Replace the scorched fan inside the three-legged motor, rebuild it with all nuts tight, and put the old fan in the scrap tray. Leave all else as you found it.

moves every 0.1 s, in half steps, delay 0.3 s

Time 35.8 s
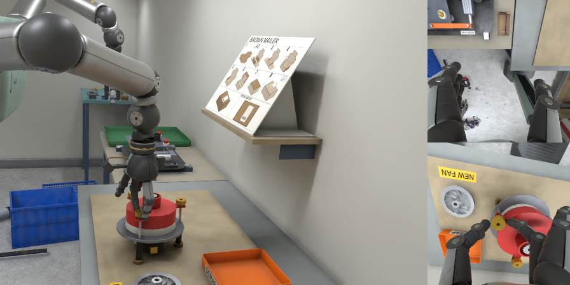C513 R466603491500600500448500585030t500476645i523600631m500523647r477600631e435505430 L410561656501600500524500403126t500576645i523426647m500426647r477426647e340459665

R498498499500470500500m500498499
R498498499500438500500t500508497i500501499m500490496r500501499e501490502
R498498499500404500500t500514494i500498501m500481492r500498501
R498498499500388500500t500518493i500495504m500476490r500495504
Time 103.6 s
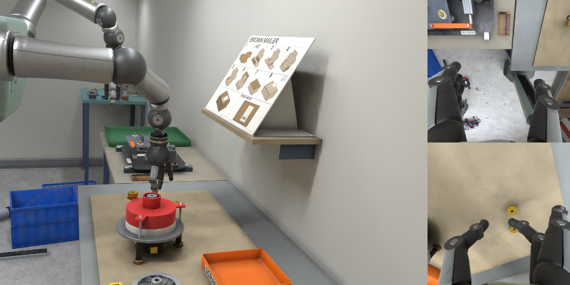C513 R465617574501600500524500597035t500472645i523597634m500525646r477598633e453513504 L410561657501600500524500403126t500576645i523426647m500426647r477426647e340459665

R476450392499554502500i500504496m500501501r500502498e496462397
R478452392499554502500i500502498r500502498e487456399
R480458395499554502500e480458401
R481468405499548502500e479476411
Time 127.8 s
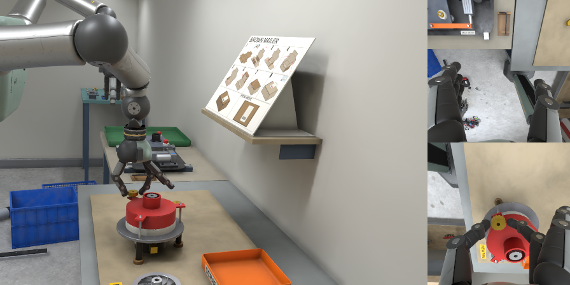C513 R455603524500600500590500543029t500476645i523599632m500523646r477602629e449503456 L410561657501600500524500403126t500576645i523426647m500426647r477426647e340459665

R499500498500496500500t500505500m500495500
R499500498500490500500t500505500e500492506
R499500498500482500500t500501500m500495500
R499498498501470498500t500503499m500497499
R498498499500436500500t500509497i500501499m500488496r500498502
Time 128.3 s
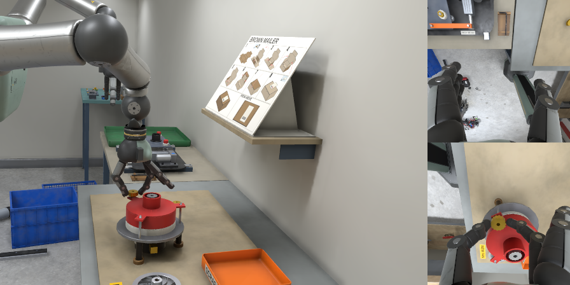C513 R455603524500600500589501546024t500478645i523599632m500520647r477602629e449502457 L410561657501600500524500403126t500576645i523426647m500426647r477426647e340459665

R498500499500400500500t500516494i500498501m500479491r500495505
R498500499500384500500t500517493i500495504m500477490r500492506e500482508
R499498498500382500500t500517493i500495504r500493506
R498498499498384499500i500496503r500494505
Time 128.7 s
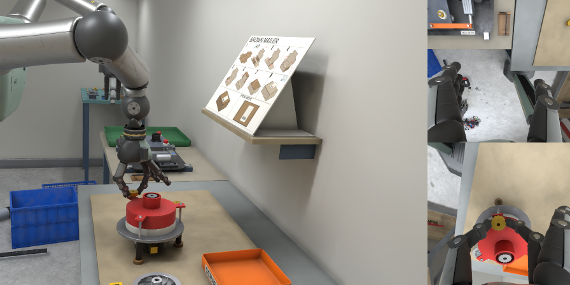C513 R455603524500600500558500581020t500479645i523597634m500517646r477600631e449501457 L410561657501600500524500403126t500576645i523426647m500426647r477426647e340459665

R498498499498382499500r500493505e499480510
R498498499500380500500i500498501
R498496499500380500500
R498498499498380499500e499482510
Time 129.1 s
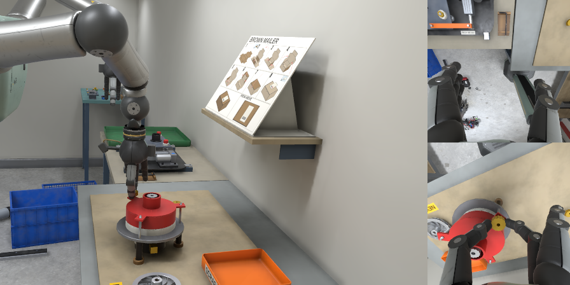C513 R455603524500600500473500596020t500480645i523591639m500517646r477592638e449497459 L410561657501600500524500403126t500576645i523426647m500426647r477426647e340459665

R498498499498380499500i500496502
R498498499498384501500i500495503r500504497e499480512
R499498498499382502500i500495503
R499496498500380500500i500495502e499496502
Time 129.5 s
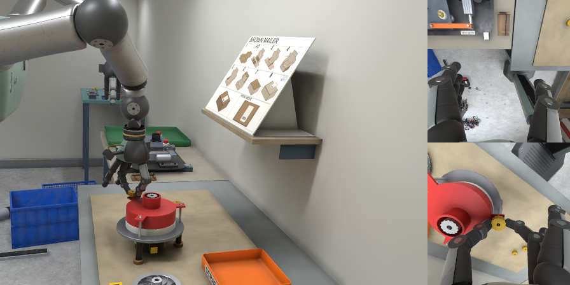C513 R455603524500600500408500539020t500480645i523588640m500517646r477584643e448493460 L410561656501600500524500403126t500576645i523426647m500426647r477426647e340459665

R497498497500380500500
R499498498500382500500i500497501
R499496498500382500500i500496502e499502502
R498498499498382499500e502506499
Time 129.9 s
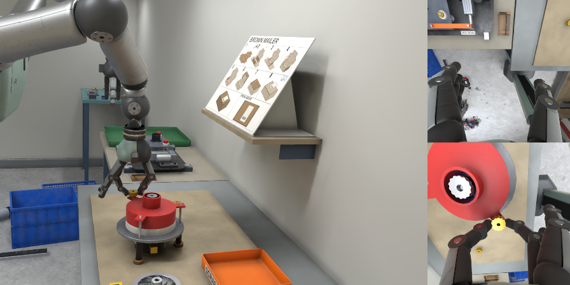C513 R455603523500600500412500452020t500480644i523582643m500517646r477584643e448491461 L410561657501600500524500403126t500576645i523426647m500426647r477426647e340459665

R499498498500390500500
R499498498500430500500
hold
R497498497501496498500
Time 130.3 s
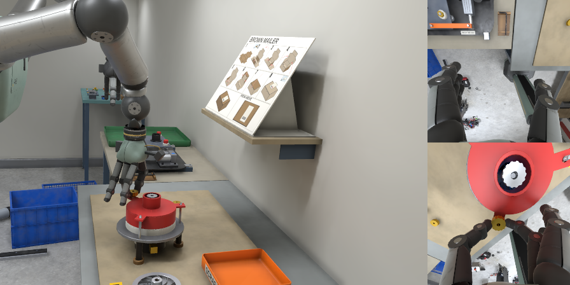C513 R455603523499600500486500401020t500480644i523578645m500517646r477584643e448491461 L410561657501600500524500403126t500576645i523426647m500426647r477426647e340459665

hold
hold
R499498498500504500500t500512496m500483494r500504497
R499498498500510500500t500504499m500494498r500501499
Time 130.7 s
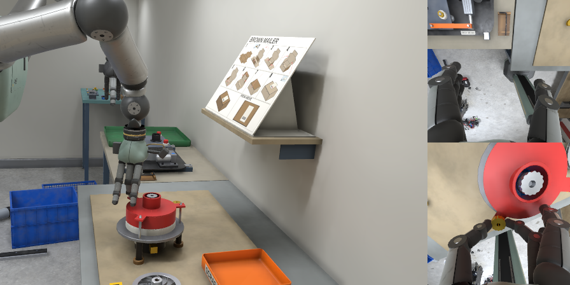C513 R455603523500600500490500400020t500480644i523578645m500517646r477584643e448490461 L410561657501600500524500403126t500576645i523426647m500426647r477426647e340459665

R497498497500522500500t500499500m500501500r500501500
R497498497500538500500
R498498499502570501500
R498498499502600499500t500500499m500501500e502516492
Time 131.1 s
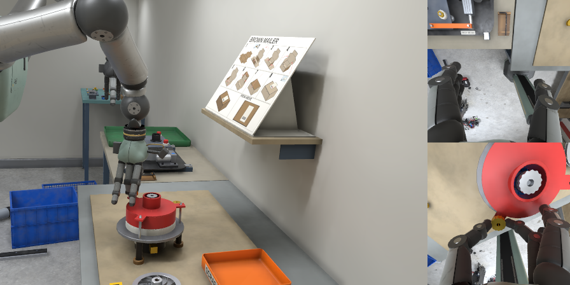C513 R455603523500600500482500402022t500479645i523578645m500519646r477581645e448491461 L410561657501600500524500403126t500576645i523426647m500426647r477426647e340459665

R499500498501612498500t500498500i500505498m500502500r500504498
R499500498500616500500
R498498499502618501500t500498500e502516492
R498498499502618501500t500499500i500508495m500501500r500506496
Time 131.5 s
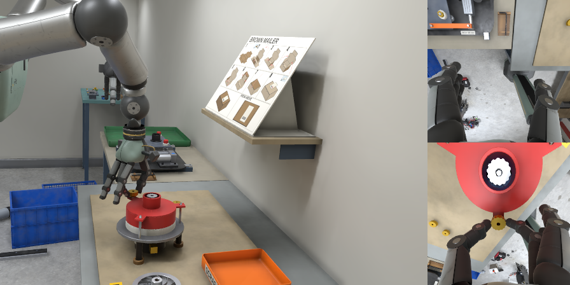C513 R455603523500600500425500434026t500477645i523579645m500520646r477585643e448494459 L410561657501600500524500403126t500576645i523426647m500426647r477426647e340459665

R496500499500618500500i500512493m500501500r500510493
R496500499500618500500i500513492r500507495e504516501
R498498499501618498500i500511492m500501500r500509493
R500498500501616498500r500508493
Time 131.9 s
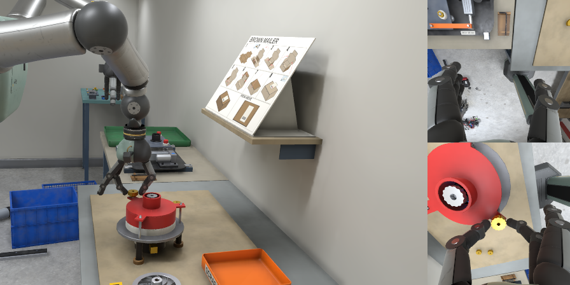C513 R455603524500600500404500528029t500476645i523591638m500522647r477592638e449498458 L410561657501600500524500403126t500576645i523426647m500426647r477426647e340459665

R499500498502618501500i500504497e501516496
R499500498502618501500i500504497r500505496
R501498498501618498500e501508496
R501498498501616498500i500504497e500492506
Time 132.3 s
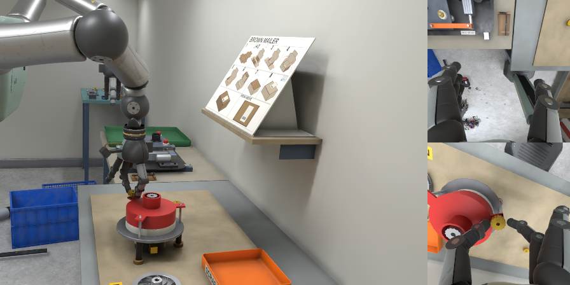C513 R455603524500600500451500587029t500476645i523597634m500523647r477599632e449501457 L410561657501600500524500403126t500576645i523426647m500426647r477426647e340459665

R498498499502616501500
R498498499502618501500e501506498
R499500496500616500500
R499500496501608498500
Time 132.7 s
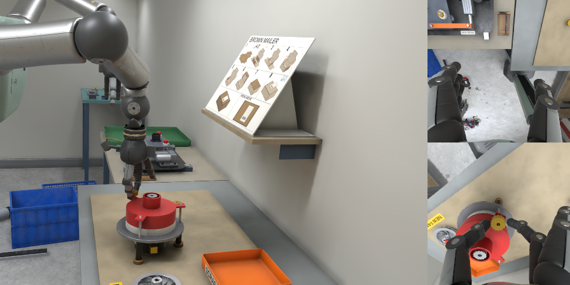C513 R455603524500600500547500588029t500476645i523601630m500523647r477603629e449502457 L410561657501600500524500403126t500576645i523426647m500426647r477426647e340459665

R499500498501566498500
R499498498500522500500
hold
hold
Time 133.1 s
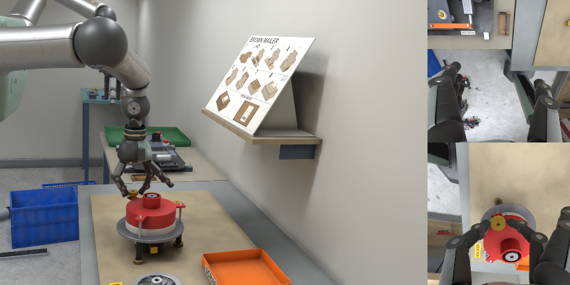C513 R456603523500600500589500545029t500476645i523602629m500523647r477603629e449505456 L410561657501600500524500403126t500576645i523426647m500426647r477426647e340459665

R498498499500496500500t500501500m500498500
R498498499500492500500t500505500m500495500
R498498499500484500500e501492504
R498500499500470500500t500502500m500495500
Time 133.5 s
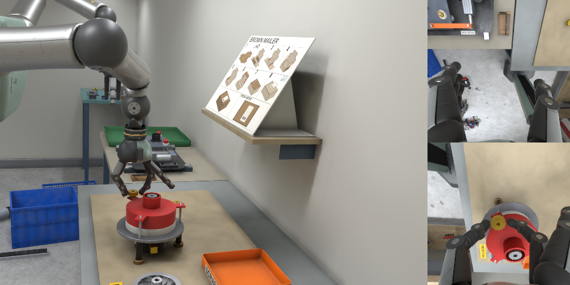C513 R456603524500600499589501545029t500476645i523602629m500523647r477603629e449505456 L410561657501600500524500403126t500576645i523426647m500426647r477426647e340459665

R498498499500434500500t500502499m500497499
R498498499500400500500t500508497i500496503m500488495r500498502e499486502
R499498498500384500500t500515494i500494505m500480491r500494505
R499498498500384500500t500517494i500494505m500478491r500494505e499486510
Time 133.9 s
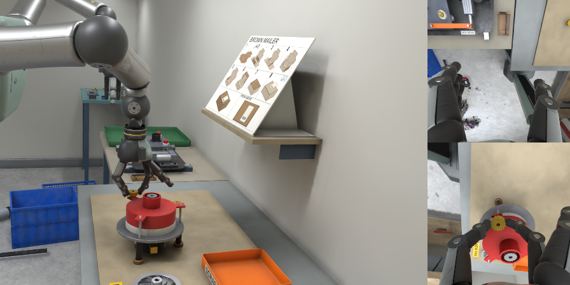C513 R455603524500600500566500575023t500478645i523602629m500518647r477603629e449503456 L410561657501600500524500403126t500576645i523426647m500426647r477426647e340459665

R498498499500380500500i500494505r500494505
R498498499500382500500i500494505m500479491r500494505e499484510
R499498498500382500500i500493505r500494505
R498498499498382499500i500493504r500494504e499480510
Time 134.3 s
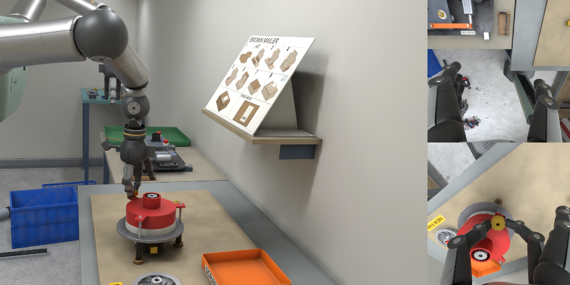C513 R455603524500600500495500600020t500479644i523596635m500517646r477597634e449500457 L410561657501600500524500403126t500576645i523426647m500426647r477426647e340459665

R498498499498380499500
R498498499500380500500i500495503r500497502
R499498498500380500500i500493504r500495503e498480508
R499498498500384500500
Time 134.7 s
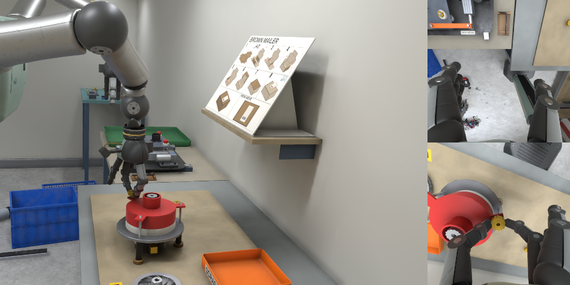C513 R455603524500600500419500559020t500479644i523587640m500517646r477590639e448496459 L410561657501600500524500403126t500576645i523426647m500426647r477426647e340459665

R498498499498384499500
R498496499498380499500e498480516
R498496499500380500500i500498501r500498501
R498496499500380500500e500504500
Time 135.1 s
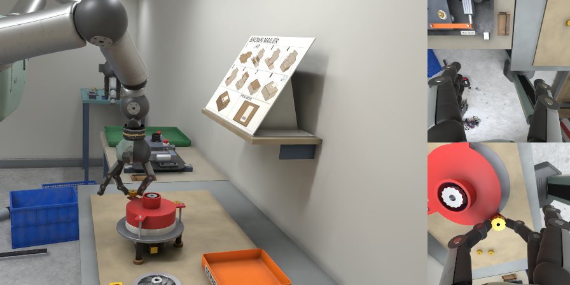C513 R455603523500600500403500474020t500480644i523581644m500517646r477585642e448492460 L410561657501600500524500403126t500576645i523426647m500426647r477426647e340459665

R498494499500382500500
R498494499500390500500i500499500r500498501
R498496499500432500500
R498496499500476500500i500499500r500498501
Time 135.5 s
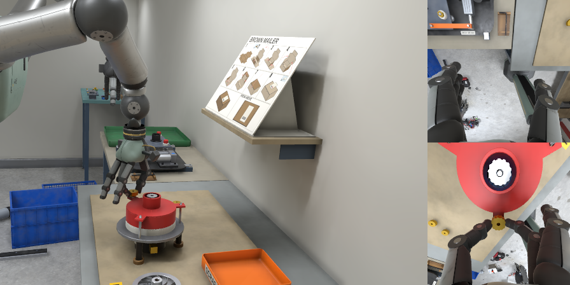C513 R455603523500600500460500408020t500480644i523580645m500517646r477584643e448491461 L410561657501600500524500403126t500576645i523426647m500426647r477426647e340459665

R498494499500496500500
hold
Rt500511496m500483493
R496496499500504500500t500504499m500494498
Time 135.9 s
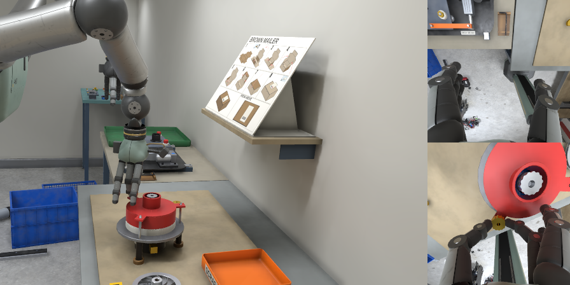C513 R455603523500600500490500401020t500480644i523578645m500517646r477582644e447490461 L410561657501600500524500403126t500576645i523426647m500426647r477426647e340459665

R496496499501510498500t500499500m500501500
R498496499501522498500
R499496498500536500500t500499500
R497498497500568500500t500499500m500500499e502508499
R497500497502600501500t500497500m500501500
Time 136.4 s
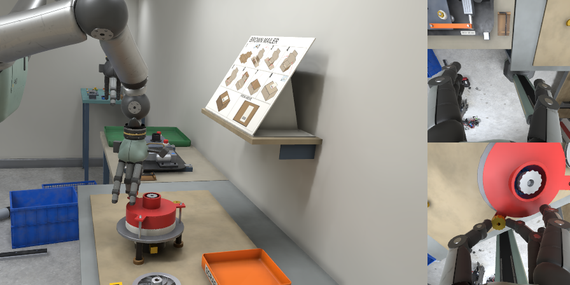C513 R455602524500600500484500401023t500479645i523578645m500520647r477582644e447490461 L410561657501600500524500403126t500576645i523426647m500426647r477426647e340459665

R499502498502614501500m500501500
R499502498500618500500m500501500e504518499
R498500499501616498500t500500499i500506497m500501500r500505497
R498498499501618498500t500500499i500515492m500501500r500512492
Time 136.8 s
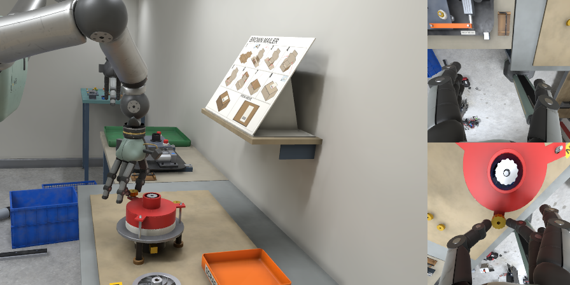C513 R455602524500600500432500427026t500477645i523578645m500521646r477582644e448493459 L410561657501600500524500403126t500576645i523426647m500426647r477426647e340459665

R496498499502618501500t500499500i500517490m500501500r500513492e502516494
R499500498502618501500t500499501i500515490m500501500r500513491
R498500499500616500500i500510492m500501500r500510492
R498500499500618500500i500507494e504516501
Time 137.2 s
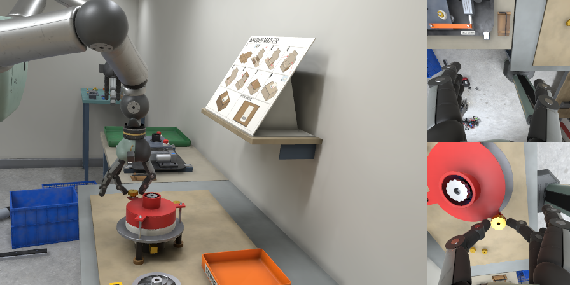C513 R455602524500600500402500518028t500476644i523591638m500522646r477591638e448497458 L410561657501600500524500403126t500576645i523426647m500426647r477426647e340459665

R500500500501616498500r500504496
R501500498501616498500
R499500498502618501500r500502499e501518496
R499498498502616501500i500501499e499496502
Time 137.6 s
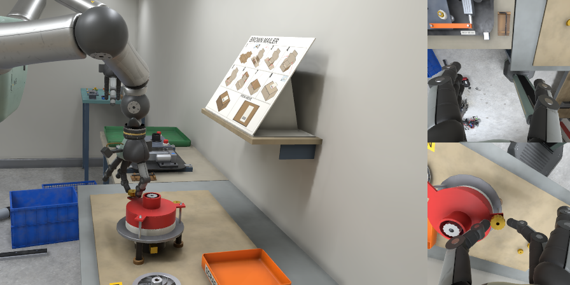C513 R455603524500600500442500581030t500475645i523601631m500523646r477600631e449500457 L410561657501600500524500403126t500576645i523426647m500426647r477426647e340459665

R499498498501618498500e500490506
R499498498501616498500
R499500498502618499500e501512498
R499500498502610501500
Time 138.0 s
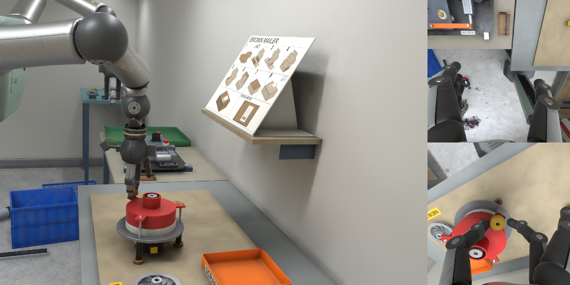C513 R456603524500600499536500593030t500475645i523602629m500523646r477603629e449501457 L410561657501600500524500403126t500576645i523426647m500426647r477426647e340459665

R499500498502568501500
R499500498500524500500
hold
hold
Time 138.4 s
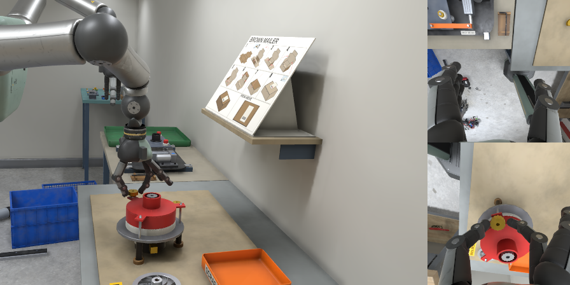C513 R456603524500600500588500547030t500475645i523602629m500523646r477603629e449504456 L410561657501600500524500403126t500576645i523426647m500426647r477426647e340459665

R496498499500496500500t500502500m500499500
R497498497500490500500t500506500m500495500
R499498498500482500500
R499498498500470500500t500506500m500495500
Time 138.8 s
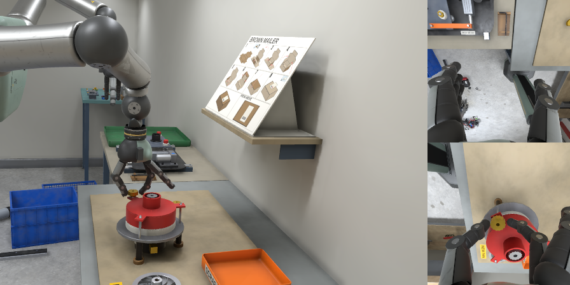C513 R456603524500600500590500544030t500475645i523602629m500523646r477603629e449504456 L410561657501600500524500403126t500576645i523426647m500426647r477426647e340459665

R498498499500436500500t500502500m500499500e500488506
R498498499500400500500t500507497i500498502m500490496r500498501
R498498499500386500500t500513495i500496504m500481493r500495504
R499498498500382500500t500517493i500494505m500476490r500494505e498482506
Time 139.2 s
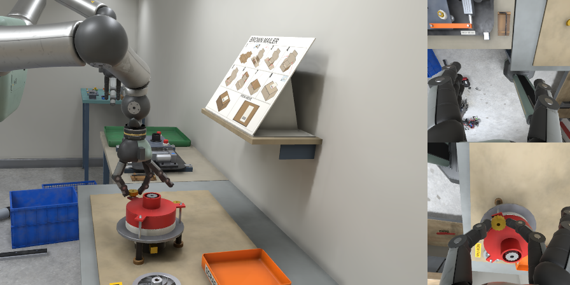C513 R455603524500600499573501568023t500479646i523602629m500520647r477603629e449502457 L410561657501600500524500403126t500576645i523426647m500426647r477426647e340459665

R498498499500382500500i500494505r500494505
R498498499500382500500t500517493i500494505m500477490r500494505
R498498499500382500500i500494505r500493505e499482512
R498498499498382499500i500493505r500493504
